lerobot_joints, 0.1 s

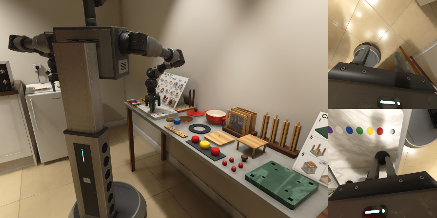R joints 75 28 -116 101 -60 -19 -81, 433 -219 53, 0 -1 -100, -88 48 0, 18. L joints 98 85 -118 110 -71 -6 7, 341 560 192, 0 0 -100, 96 -28 0, 68. Torso joints 876. Base. Camera -1002 -681 587, 91 23 -33, 25 -97 0
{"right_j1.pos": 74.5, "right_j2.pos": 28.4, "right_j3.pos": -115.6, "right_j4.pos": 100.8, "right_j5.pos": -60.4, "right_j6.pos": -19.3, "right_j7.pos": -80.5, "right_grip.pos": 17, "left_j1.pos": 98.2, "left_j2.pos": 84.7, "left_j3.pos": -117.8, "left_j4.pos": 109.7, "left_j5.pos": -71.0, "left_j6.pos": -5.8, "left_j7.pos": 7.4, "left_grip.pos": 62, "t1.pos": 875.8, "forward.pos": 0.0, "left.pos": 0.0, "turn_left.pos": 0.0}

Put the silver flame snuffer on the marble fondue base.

{"right_j1.pos": 74.4, "right_j2.pos": 28.4, "right_j3.pos": -115.6, "right_j4.pos": 100.7, "right_j5.pos": -60.3, "right_j6.pos": -19.3, "right_j7.pos": -80.6, "right_grip.pos": 53, "left_j1.pos": 98.2, "left_j2.pos": 84.7, "left_j3.pos": -117.8, "left_j4.pos": 109.7, "left_j5.pos": -71.0, "left_j6.pos": -5.8, "left_j7.pos": 7.5, "left_grip.pos": 62, "t1.pos": 875.7, "forward.pos": 0.0, "left.pos": 0.0, "turn_left.pos": 0.0}
